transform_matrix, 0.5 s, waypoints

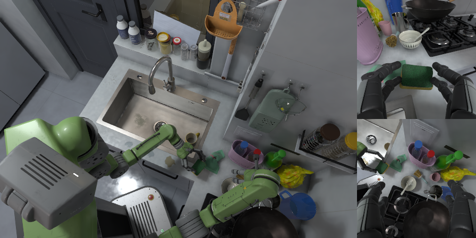R 639 -77 1173, 20 23 -95, 93 -36 11, 126, tips 18 -74 147, 18 74 147, -18 74 147, -18 -74 147. L 485 103 898, 38 -74 -55, -89 -45 0, 64, tips 19 40 146, 18 -40 147, -18 -40 147, -18 40 146. Camera 292 -154 2217, 14 38 -91, 93 -37 -1
right matrix: 0.316 0.928 0.197 0.639 0.905 -0.357 0.231 -0.077 0.285 0.105 -0.953 1.173; gripper: 0.126; thumb: 0.018 -0.074 0.147; index: 0.018 0.074 0.147; middle: -0.018 0.074 0.147; ring: -0.018 -0.074 0.147
left matrix: 0.246 -0.893 0.377 0.485 -0.496 -0.450 -0.743 0.103 0.833 -0.004 -0.554 0.898; gripper: 0.064; thumb: 0.019 0.040 0.146; index: 0.018 -0.040 0.147; middle: -0.018 -0.040 0.147; ring: -0.018 0.040 0.146

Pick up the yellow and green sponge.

right matrix: 0.316 0.928 0.197 0.639 0.905 -0.357 0.230 -0.077 0.284 0.106 -0.953 1.173
left matrix: 0.188 -0.944 0.272 0.418 -0.528 -0.331 -0.782 0.142 0.828 0.003 -0.561 0.833; gripper: 0.065; thumb: 0.019 0.041 0.147; index: 0.018 -0.041 0.147; middle: -0.018 -0.037 0.146; ring: -0.018 0.038 0.147
